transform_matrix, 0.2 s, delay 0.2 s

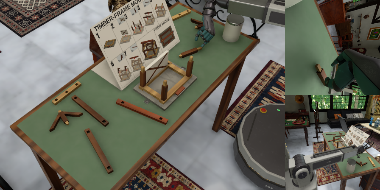R 674 155 62, 38 52 -76, -81 58 0, 21, tips 15 20 122, 15 76 123, 6 37 87, -9 32 78, -18 32 70. Base. Camera 394 1438 1188, 27 -57 -78, -90 -44 0
matrix: -0.444 -0.811 0.381 0.674 -0.619 0.585 0.524 0.155 -0.648 -0.003 -0.761 0.062; gripper: 0.021; thumb: 0.015 0.020 0.122; index: 0.015 0.076 0.123; middle: 0.006 0.037 0.087; ring: -0.009 0.032 0.078; little: -0.018 0.032 0.070
base: 0.000 0.000 0.000

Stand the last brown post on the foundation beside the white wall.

matrix: -0.449 -0.811 0.375 0.674 -0.622 0.585 0.520 0.156 -0.641 0.000 -0.767 0.042; gripper: 0.011; thumb: 0.015 0.025 0.122; index: 0.015 0.066 0.122; middle: 0.006 0.036 0.086; little: -0.018 0.032 0.071
